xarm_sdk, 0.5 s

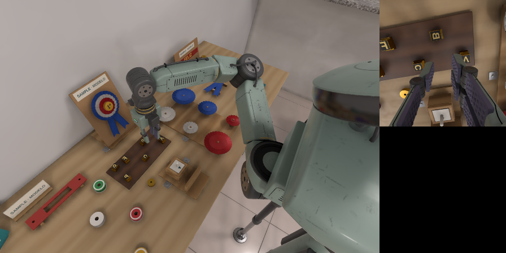R 635 21 952, -1 0 -100, -21 -98 0, 27. Base. Camera 293 351 1586, 30 -55 -78, -85 -52 4
arm.set_servo_cartesian([634.5, 20.9, 952.2, 179.8, 0.3, -12.1])
arm.set_gripper_position(190)
base.move(0.0, 0.0, 0.0)

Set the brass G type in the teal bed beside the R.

arm.set_servo_cartesian([682.2, 145.1, 943.7, 179.9, -0.2, 5.5])
